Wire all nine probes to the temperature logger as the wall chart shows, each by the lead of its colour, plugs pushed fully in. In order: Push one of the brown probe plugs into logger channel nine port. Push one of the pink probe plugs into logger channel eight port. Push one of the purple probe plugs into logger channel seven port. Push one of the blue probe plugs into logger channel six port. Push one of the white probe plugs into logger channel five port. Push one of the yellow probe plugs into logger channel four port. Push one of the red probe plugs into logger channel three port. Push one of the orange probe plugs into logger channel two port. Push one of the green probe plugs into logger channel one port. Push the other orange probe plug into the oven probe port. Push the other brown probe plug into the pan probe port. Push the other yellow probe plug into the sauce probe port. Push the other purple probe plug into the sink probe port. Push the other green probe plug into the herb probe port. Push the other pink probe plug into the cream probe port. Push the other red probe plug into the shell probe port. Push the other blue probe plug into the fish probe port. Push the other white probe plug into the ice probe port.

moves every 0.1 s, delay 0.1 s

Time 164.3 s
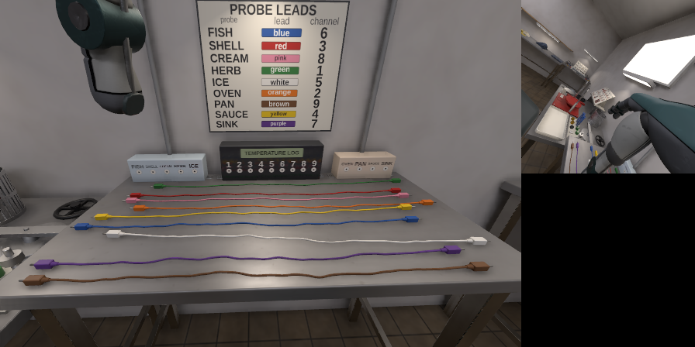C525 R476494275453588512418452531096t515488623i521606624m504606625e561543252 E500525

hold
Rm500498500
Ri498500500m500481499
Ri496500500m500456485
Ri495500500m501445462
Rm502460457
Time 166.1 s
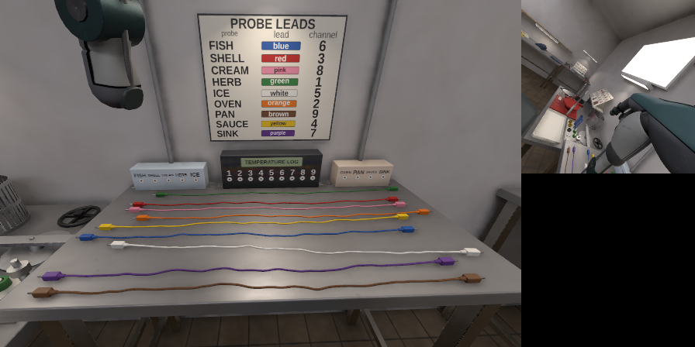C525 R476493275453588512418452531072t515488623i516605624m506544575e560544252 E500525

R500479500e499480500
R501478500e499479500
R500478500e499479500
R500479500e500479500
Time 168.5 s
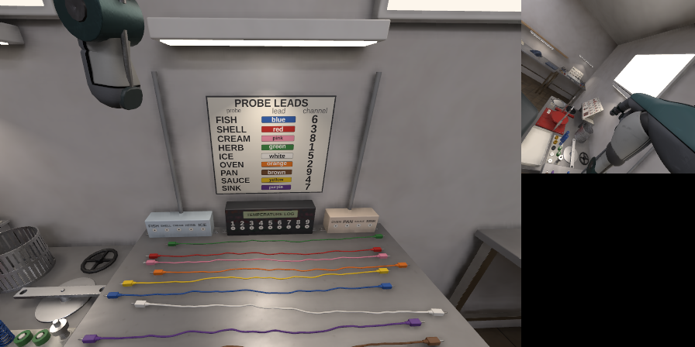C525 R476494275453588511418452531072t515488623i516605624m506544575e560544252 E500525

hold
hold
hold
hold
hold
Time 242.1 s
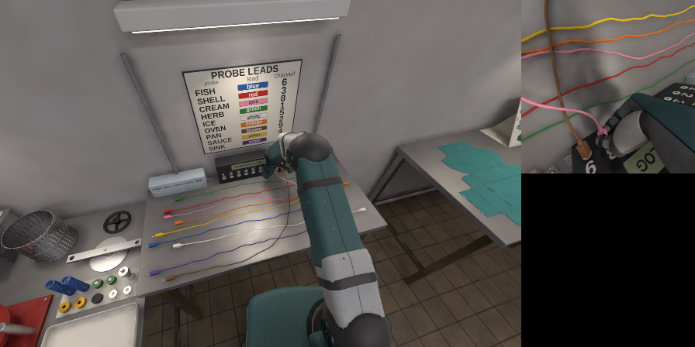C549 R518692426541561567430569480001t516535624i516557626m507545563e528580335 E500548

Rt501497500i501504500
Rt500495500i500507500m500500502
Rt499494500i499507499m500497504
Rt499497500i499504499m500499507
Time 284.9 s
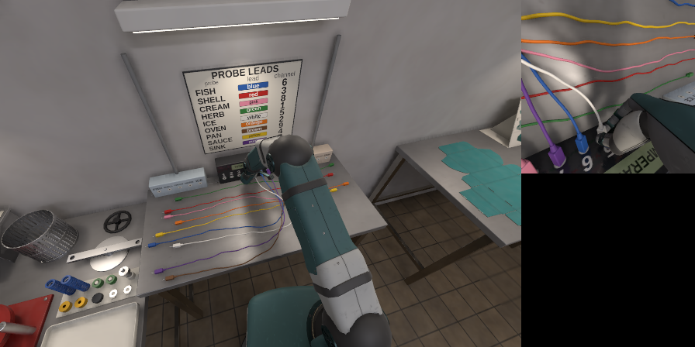C549 R492691420528556578432569475000t518538624i516559626m507546563e517578331 E500548

hold
R500499505t500516494i503482493
R500500501501499500500t500499500i500499500
R500500501t500498500i500502500
Rt500496500i500504500
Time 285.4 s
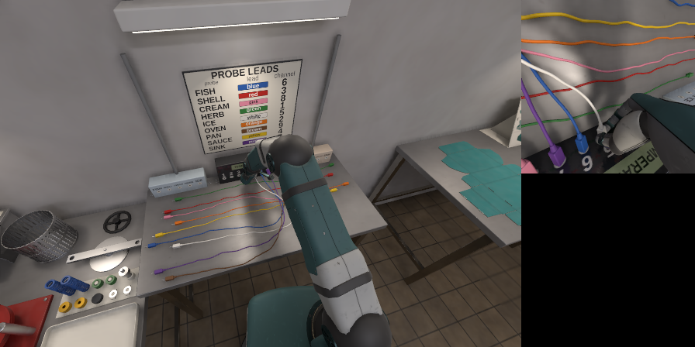C549 R491691419528556578432569475000t518538624i515560626m507546563e517578330 E500548

R501500501t499493500i499505499m500500502
R500500500t498493500i499505499m500498506
Ri500502499m500499504
R499498498t498496500i500502500m500499506
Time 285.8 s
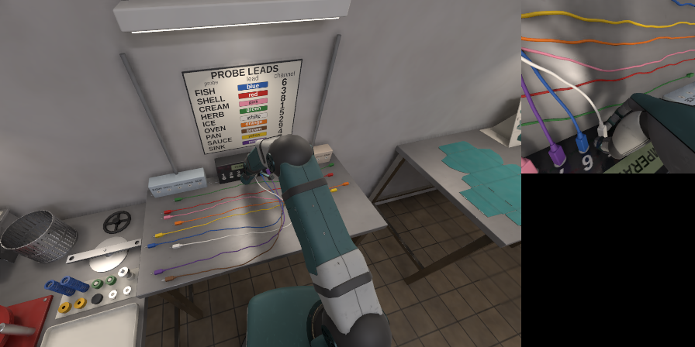C549 R491691419528555579432569475009t517531624i515565625m507545565e517578330 E500548

R498492491500500501500i500501500m499501504
R497484482500501502500
R501474477501504504500m500500502
R506466475501508506500i500499500m500500502
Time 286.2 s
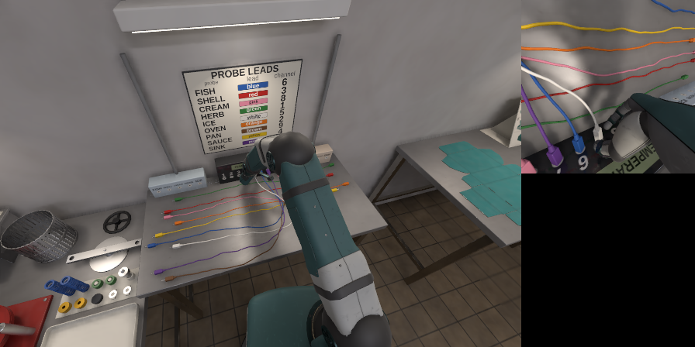C549 R491689417527556579431568476013t516527624i515567625m506544570e517573327 E500548

R513466476500512508500
R521470480500515509500m500500502
R529481488500516509500
R535492494500516508500
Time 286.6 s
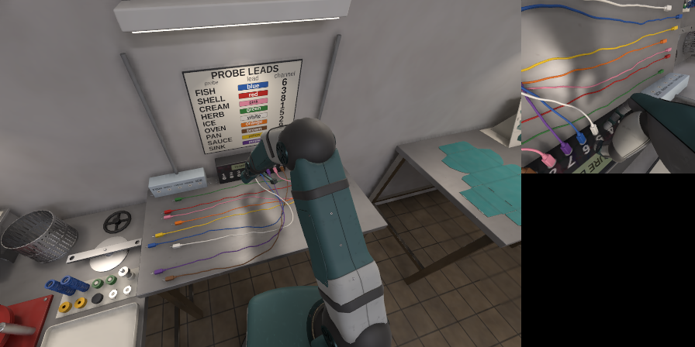C549 R496674405533558574420559489014t515527624i515567625m506544573e522558317 E500548

R539498498500517507500m500499501
R541500500500517507500
R541501501501517507500
R541501501502517507500
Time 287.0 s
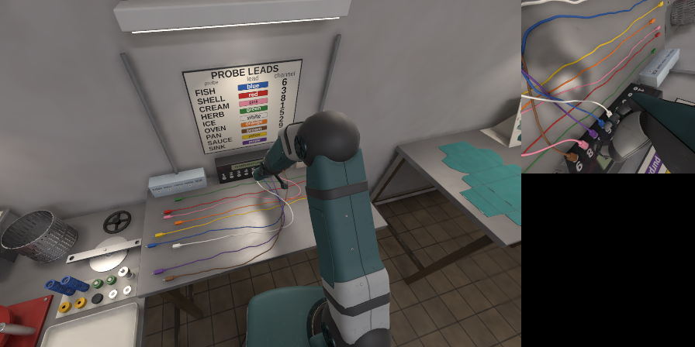C549 R513672403544563564414550511013t515527624i515567625m506543574e529554315 E500548

R541501501502517507500
R541501500501517507500
R541501500501517507500
R541501500502517507500
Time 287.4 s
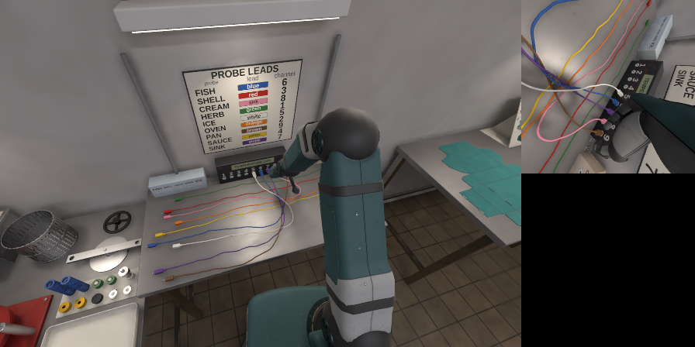C549 R530673403552567553415539534013t515527624i515567625m506543574e536553316 E500548

R541501500503517507500
R542501501503516507500
R542501500503516507500
R541501500503516507500
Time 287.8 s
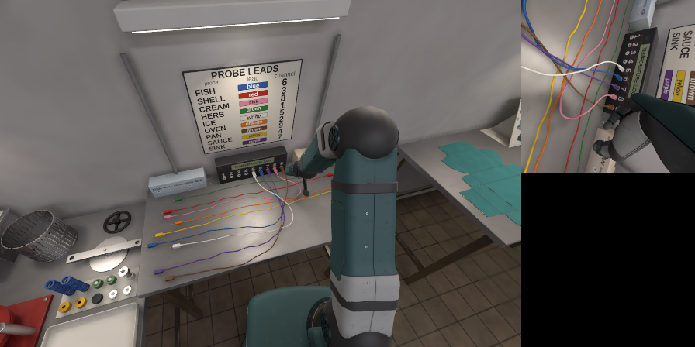C549 R548673403556571542422528556013t515527624i515567625m506543574e543553316 E500548

R541502500503516507500
R542503500504517507500
R541506500504517507500
R540509500504516507500
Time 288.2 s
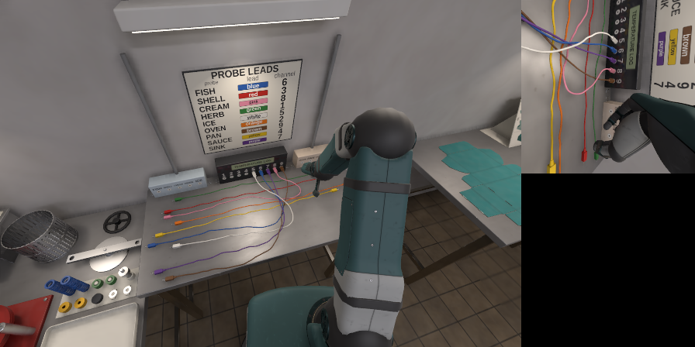C549 R565674403557576531437517576013t515527624i515567625m506543574e551555317 E500548

R537514499504515507500
R533518499504514506500
R528518499504511505500
R523516499503509504500
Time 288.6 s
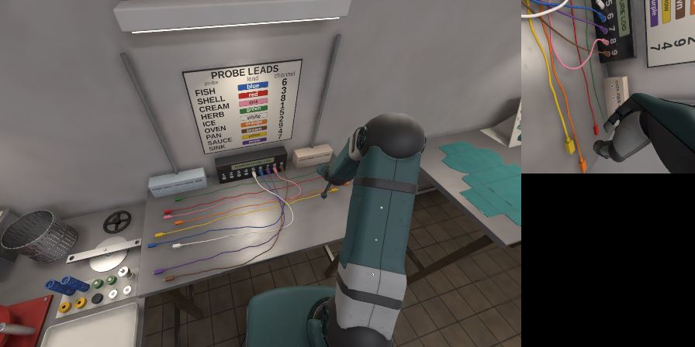C549 R581681402554581522454506589013t515527624i515567625m506543574e558559321 E500548

R517513500502505502500
R512509500501503500500
R506505499
hold
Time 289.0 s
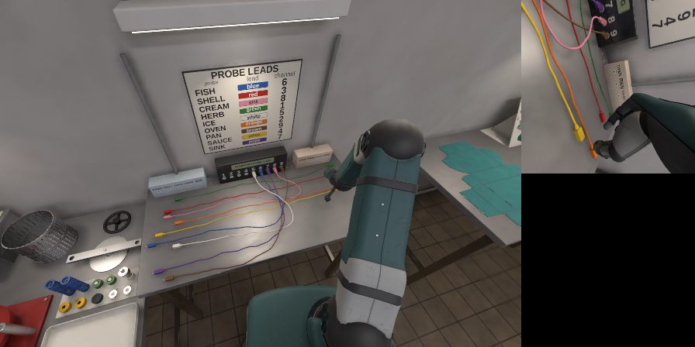C549 R588686402553582520463501593013t515527624i515567625m506543574e562564324 E500548

hold
hold
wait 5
R501510499
R501521498499501501500
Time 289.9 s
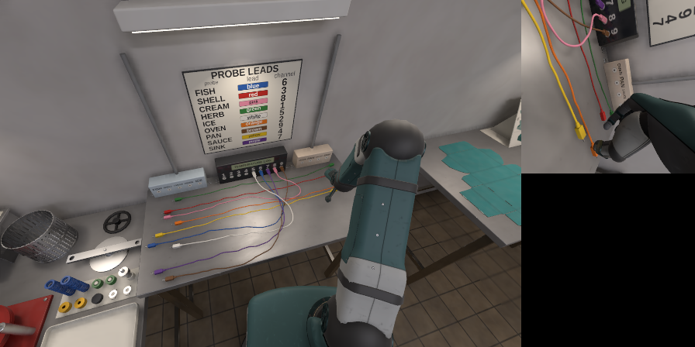C549 R589687402553582520463501593013t515527624i515567625m506543574e563564324 E500548

R501525498
R501523498500501501500
R500519498
R500514499
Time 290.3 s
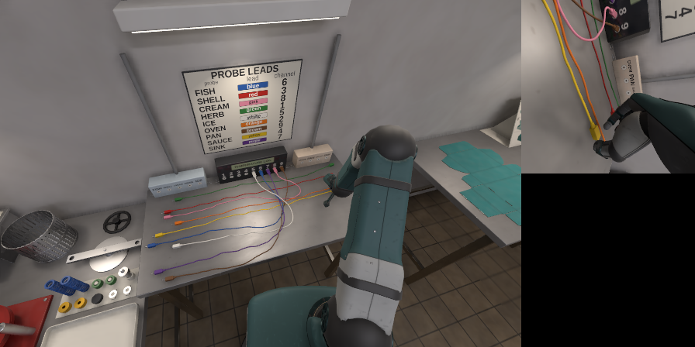C549 R589697401552583518464502593013t515527624i515567625m506543574e564571329 E500548

R500508500
hold
hold
Rt500504500i500496500
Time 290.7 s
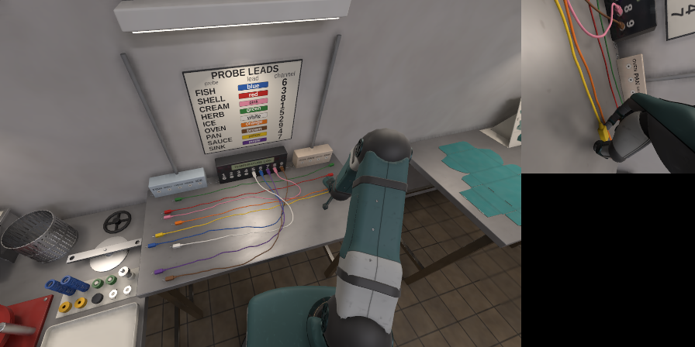C549 R589700402552583519464501593013t515527624i515566625m506543574e565574331 E500548

hold
Rt500504500i500496500
Rt500504500i501495500
Ri501494500
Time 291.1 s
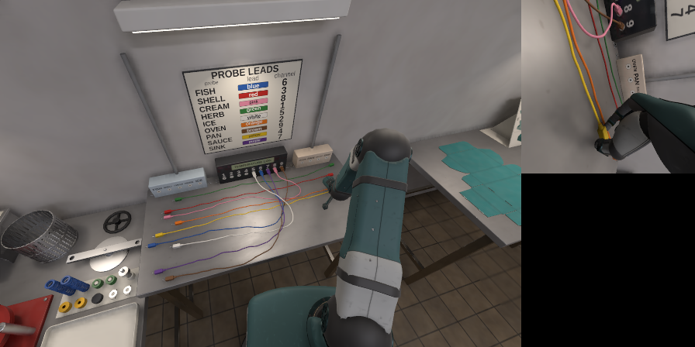C549 R589700402552583519464501593008t515531624i515564626m506543574e565574330 E500548

Rt500503500i501493499
Rt500503500i501492499
Rt500503500i501492499
Rt500504500
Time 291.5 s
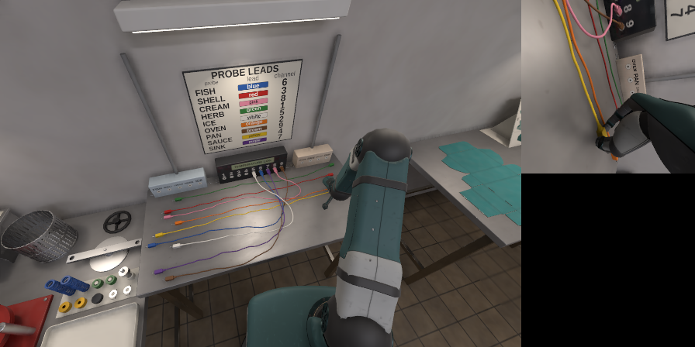C549 R589700402552583519464501593003t515534624i515561626m506543574e565574330 E500548

Rt500505498i501492497
Rt502517494i504480492m500500497
Rt503528487i506469485
Rt504530485i507468483m500500497
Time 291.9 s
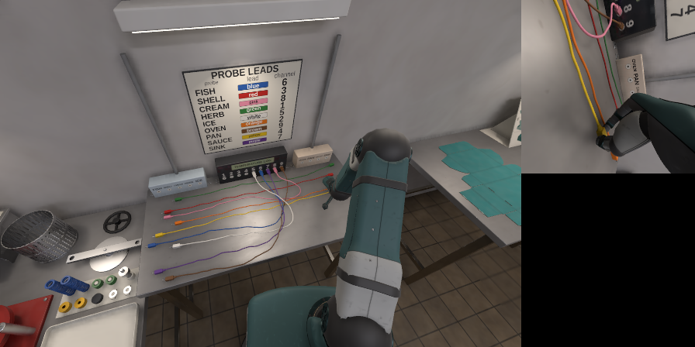C549 R589700402552583519464501593000t515536624i516559626m506543573e565574330 E500548

Ri506467483m500500497
Rt504529486m500500497
Rm500500497
Rm500500497
R501501498
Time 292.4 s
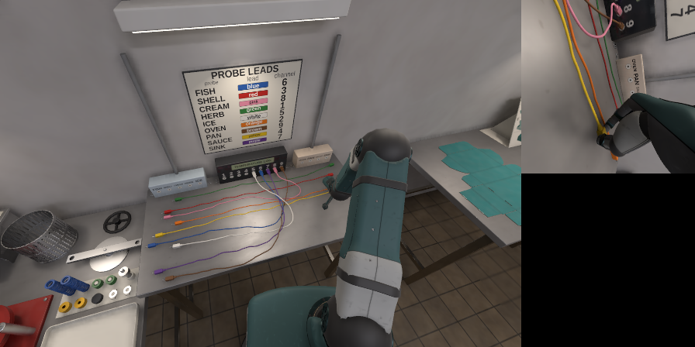C549 R589700402552583519464501593000t515537623i516559626m507544569e565574330 E500548

R500493498m500500497
R499482499499499500500
R492472500498496498500t503523490i505474488m500500497
R484467500497493497500t502516494i503481492m500500497
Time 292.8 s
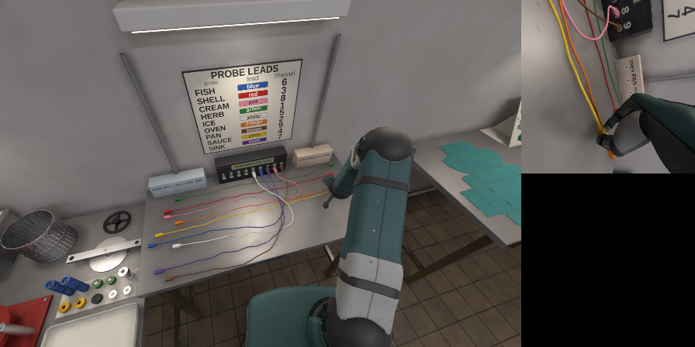C549 R589696401552583519464502593000t515537623i516558626m507544565e564570328 E500548

R477464500495490495500t502512496i503484494m500501498
R471463499494487494500t502516494i503481492
R467463499494486494500t502515495i503483494
R466466500494485494500t503519493i504480492m500501500
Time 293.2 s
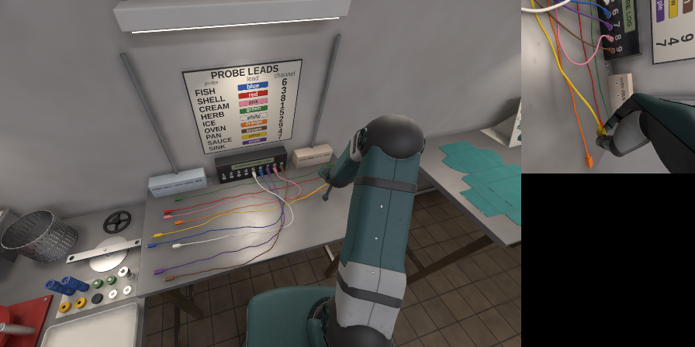C549 R579681401555580522451510586000t515536624i516558626m507544563e557559320 E500548

R465472500495485494500t503522491i504477490
R464478500495485494500t504525489i504474487
R462484499495484494500t504528487i502471485
R460489499495484494500t506530485i503468483
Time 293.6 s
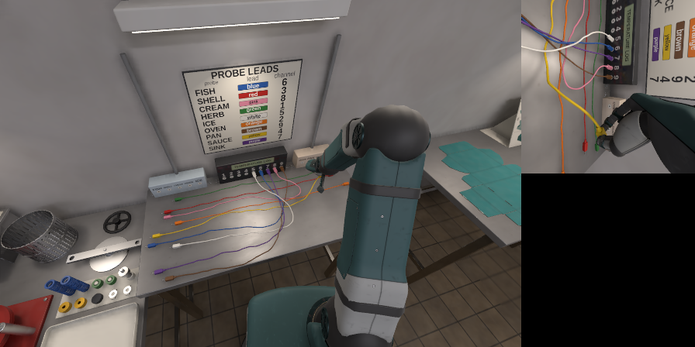C549 R565668401558577529434522572000t514537624i519558626m507545563e550550312 E500548

R460493499496484494500t507528487i505471485
R459496500496484495500t507525489i504474488
R458499499496485495500t506521491i503477490
R458502499497484495500t505515495i502485494m500500499
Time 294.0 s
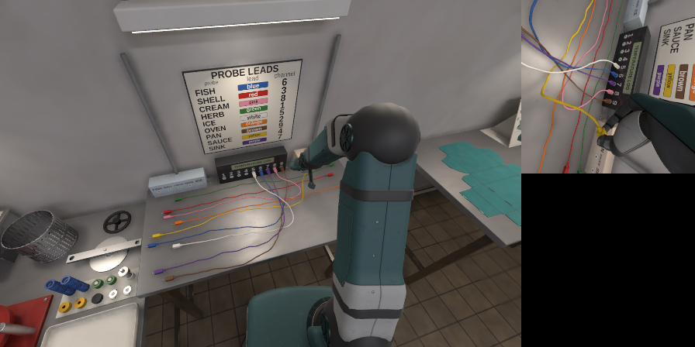C549 R547664401557573538422534552000t514537624i516558625m507545563e543548309 E500548

R458504499498484494500t504514495
R457505499497484494500i501485494
R456505499497484495500m500500501
R456506499498484495500t502516494i503484494
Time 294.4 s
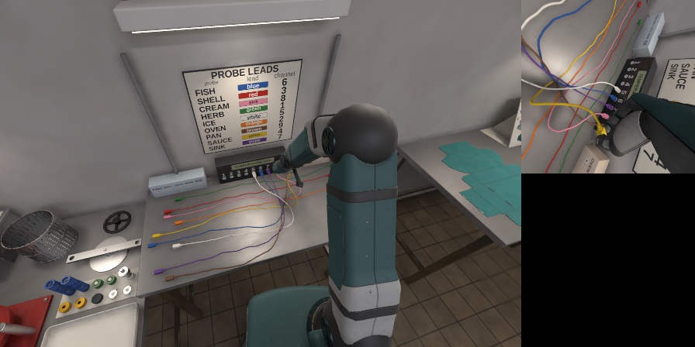C549 R529665400552570548415543530001t516536624i516558625m507545562e536549310 E500548

R457507499498484494500t503519493i504480492
R458510498498484494500t503522491i504477490
R459515498498484494500t503525489i503474488
R462521499498484494500t504528487i503471485
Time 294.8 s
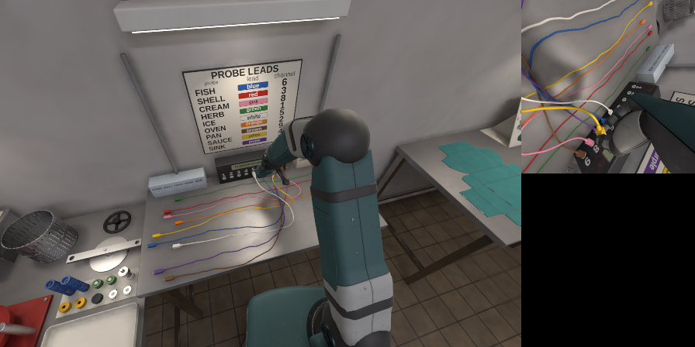C549 R511668400545568558414551507000t517536624i519558626m507545563e529552313 E500548

R464529499498484494500t505531485i504468483
R467535499498485494500
R470536503498486495500i506469484
R473533508499488495500
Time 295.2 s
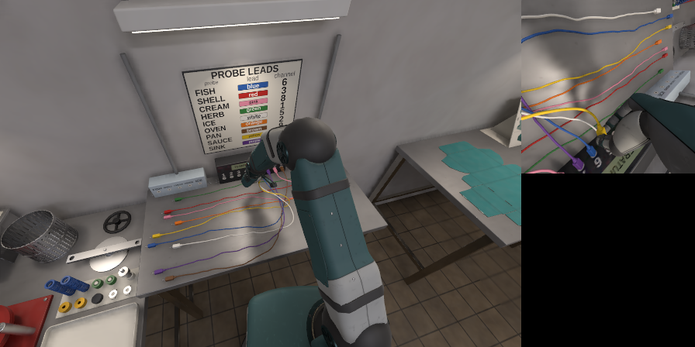C549 R495680400537566566420559486000t516537624i516558625m507545563e520561319 E500548

R480523515
R487513520500498499500
R492507518
R495504514
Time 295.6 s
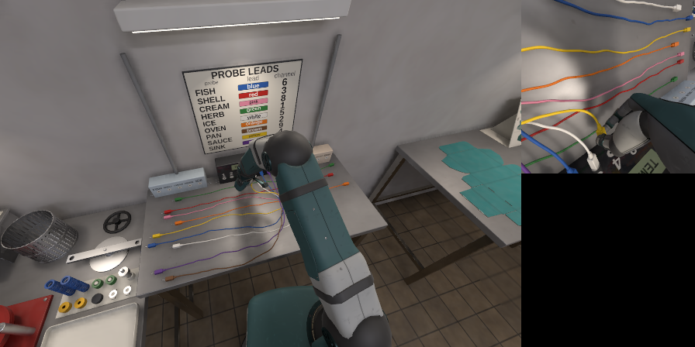C549 R487691407533565569426562476000t516537624i516558626m507545563e514573326 E500548

R497501508t504528487i505471486
Rt503521492i503478491m500500499
Rt503513495i502485494
hold
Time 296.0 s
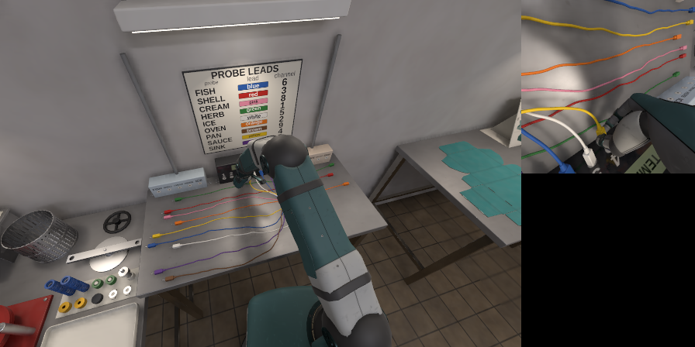C549 R485692411533565569426562476000t516537624i519558626m507545563e513576328 E500548

Ri497484493
Ri501485494
hold
hold
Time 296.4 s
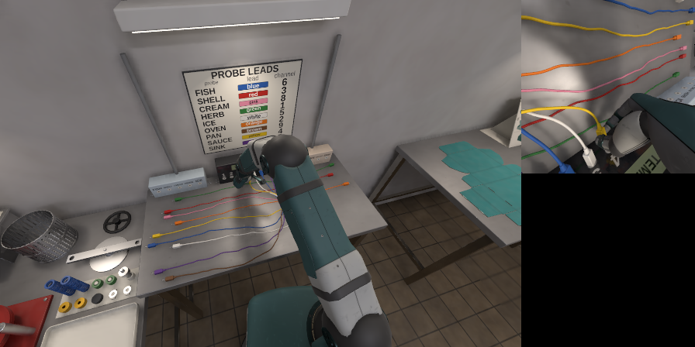C549 R485692411532565569426562476001t517536624i516558625m507545562e513576328 E500548

hold
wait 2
R499500501500499499500
R497500503499498499500
R497499503499498498500
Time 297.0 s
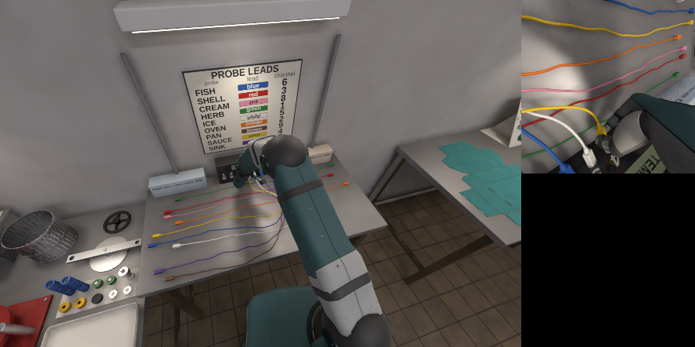C549 R485692411532565569426563476001t517536624i516558625m507545562e513576328 E500548

R498499503499498498500
R498500503
R498500504
R499500505t500514495m500500501
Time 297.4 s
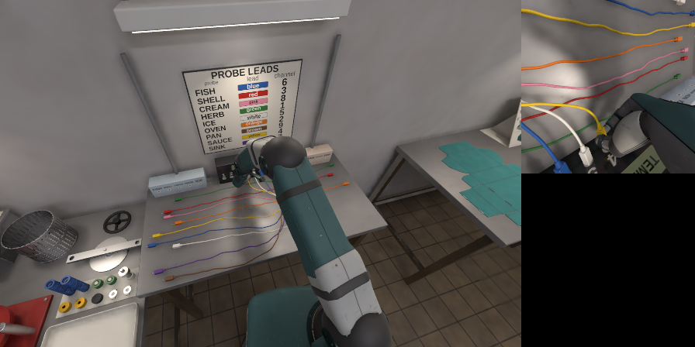C549 R483692412532565569428564473001t517536624i516558625m507545562e513578328 E500548

R499500505
R499499505
R499499505t501516495i503484494
R499500504t501519493i503480492
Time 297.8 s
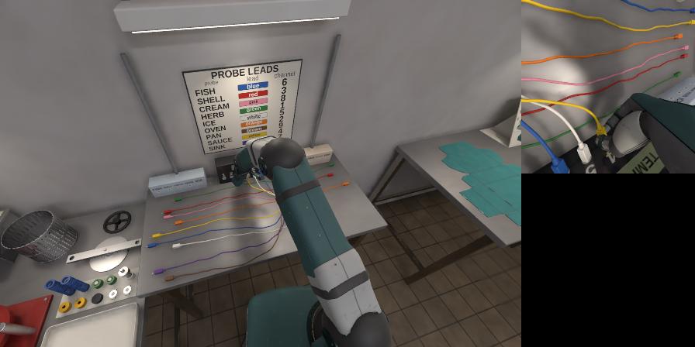C549 R483692414532565569428564473001t517536624i516558625m507545563e513579329 E500548

Rt501522491i504477490
Rt502525489i505474488
Rt502528487i506472486
R500499502t502531485i506469484
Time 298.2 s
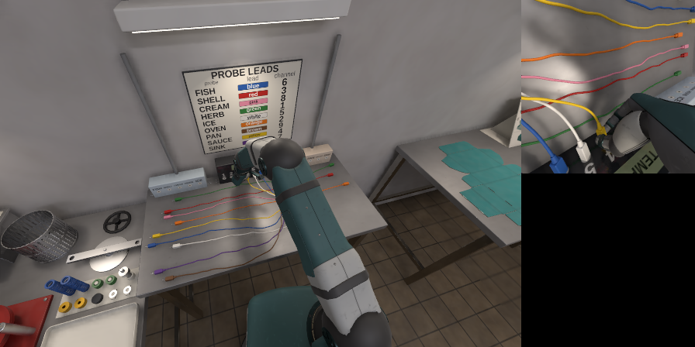C549 R483692415532565569428564473000t517536624i516558625m507545563e513579329 E500548

R500499504
R500498505
R501497507t502530486
R501498509
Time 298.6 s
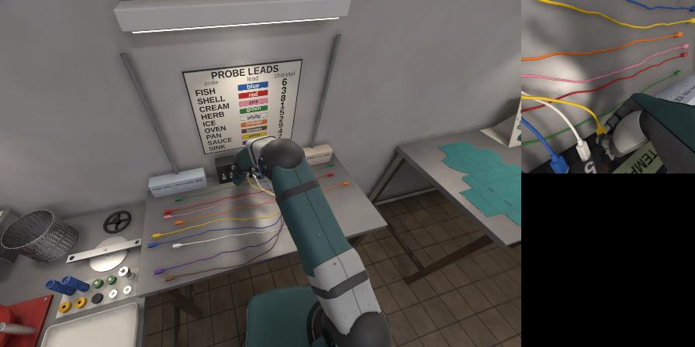C549 R483692416532565569428564472000t517537623i516558625m507545563e513580330 E500548

R500498510
R499498511
R499498512
R500498510501500500500
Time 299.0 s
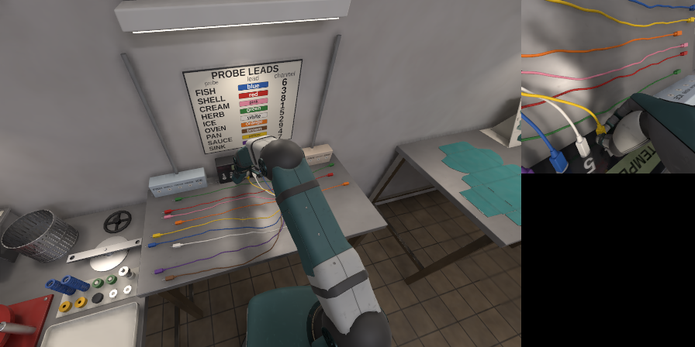C549 R483691417532565568428564472000t517538623i516559626m507545563e513581331 E500548

Ri506467483
hold
hold
R500499504t500515494i503482493
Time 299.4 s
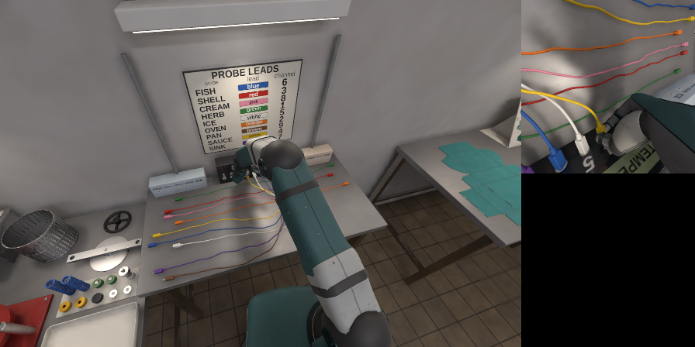C549 R483691418532566568429564472000t519539623i516559626m507545563e513581331 E500548

R500500500502499500500t500499500i500499500
R500500500501499500500t500498500i500502500
Rt500496500i499503500
Rt499494500i499504499m500500502
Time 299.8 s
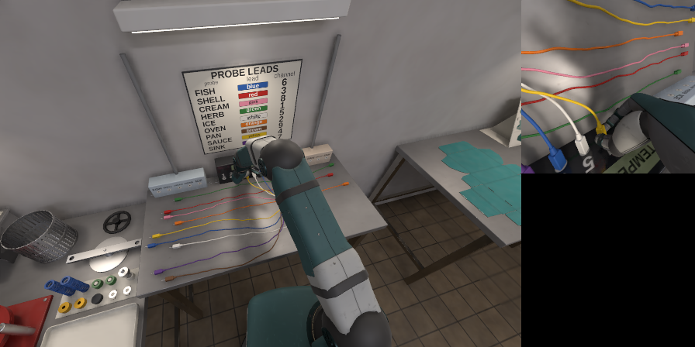C549 R482691417531565569429564472002t519536623i516562626m507545563e513580330 E500548

R500500500t498493501i499504499m500498506
Rt497495501i499502500m500499504
R499499498t498495501i500502500m499499506
R498492492t498497500i500501500m499500505
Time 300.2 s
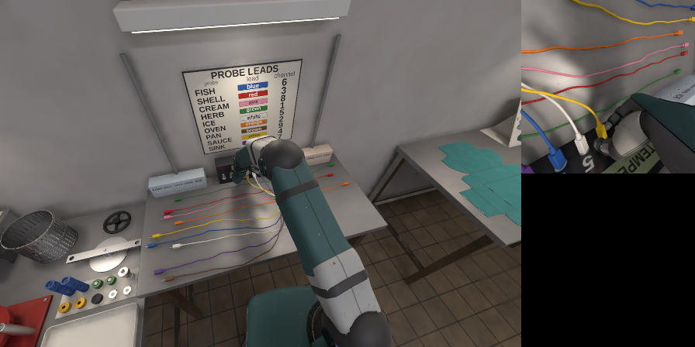C549 R482691417531565569429564472010t517530624i515566626m507544567e513581330 E500548

R497483484501500501500m500500505
R500473479501503503500m500500503
R506466477501507505500m500500502
R514465478502510506500
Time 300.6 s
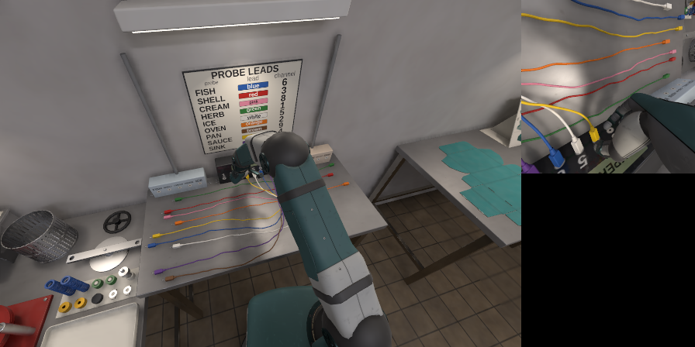C549 R482682410531565569426562475013t515527624i515567626m506543573e513572325 E500548

R522469482502513507500m500500501
R531480492501516507500
R539492503501517507500
R542499509502517506500
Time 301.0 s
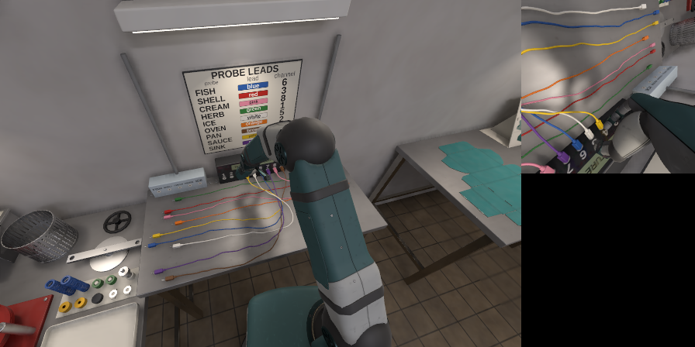C549 R493671404538567564416554493013t515527624i515567626m506543574e520559317 E500548

R543501511502517506500
R544501511502517506500
R545501512502516506500
R545502511503516506500
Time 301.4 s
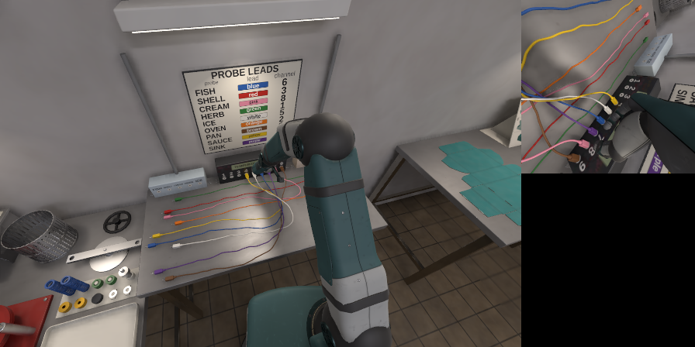C549 R510671408546569556413547514013t515527624i515567626m506543574e528557318 E500548

R545502511503517506500
R545502511503517506500
R545501511503516506500
R545501511504516506500
